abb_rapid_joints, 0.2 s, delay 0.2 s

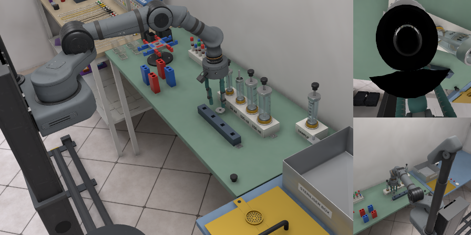R joints -37 48 81 53 -14 53 -84, 662 6 62, 1 0 -100, 86 -51 1, 49. Torso joints 905. Base. Camera -45 -1207 1069, 31 74 -60, 87 -47 -13
MoveAbsJ [-37.4,48.1,80.8,53.2,-13.8,52.8,-84.1], vmax, fine, tool0;
g_MoveTo 48.6;
Set_torso [905.0];
Set_base [0.0,0.0,0.0];

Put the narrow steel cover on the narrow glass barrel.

MoveAbsJ [-34.6,44.6,85.5,49.6,-13.5,51.5,-83.0], vmax, fine, tool0;
Set_base [0.0,-0.2,0.0];
